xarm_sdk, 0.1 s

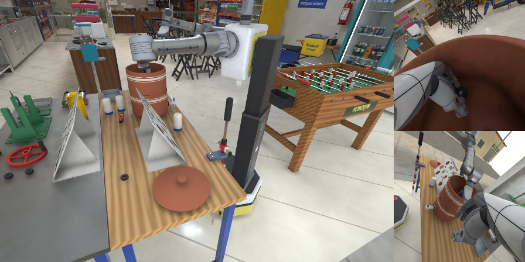R 645 18 1189, 0 0 -100, -27 96 0, 36, tips 14 25 134, 25 77 136, 6 77 136, -11 43 71. L 586 255 1008, -14 -6 -99, -74 67 6, 15, tips 16 -29 122, 18 -73 123, 7 -47 75, -11 -44 66. Base. Camera -402 1214 1481, 44 -72 -54, -84 -54 4
right.set_servo_cartesian([645.1, 17.9, 1188.9, 180.0, 0.1, -164.6])
right.set_gripper_position(293)
right.move_thumb(14.3, 24.8, 134.2)
right.move_index(25.3, 76.9, 135.5)
right.move_middle(6.4, 76.6, 135.5)
right.move_ring(-10.7, 43.5, 71.3)
left.set_servo_cartesian([586.3, 255.2, 1008.3, 176.4, -8.0, -131.5])
left.set_gripper_position(123)
left.move_thumb(16.1, -28.9, 122.0)
left.move_index(18.2, -73.4, 122.9)
left.move_middle(6.6, -46.8, 75.3)
left.move_ring(-10.6, -44.5, 66.0)
base.move(0.0, 0.0, 0.0)

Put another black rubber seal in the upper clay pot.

right.set_servo_cartesian([645.2, 18.2, 1188.9, 180.0, 0.1, -164.6])
right.set_gripper_position(297)
right.move_thumb(14.6, 24.9, 134.3)
right.move_index(25.1, 77.3, 135.0)
right.move_middle(6.5, 76.5, 135.6)
right.move_ring(-10.6, 43.5, 71.4)
left.set_servo_cartesian([586.7, 254.9, 1006.1, 176.3, -7.9, -131.5])
left.set_gripper_position(96)
left.move_thumb(16.0, -30.7, 121.6)
left.move_index(17.8, -71.8, 122.4)
left.move_middle(6.6, -46.7, 75.7)
left.move_ring(-10.6, -44.5, 65.9)
base.move(0.0, 0.1, 0.0)
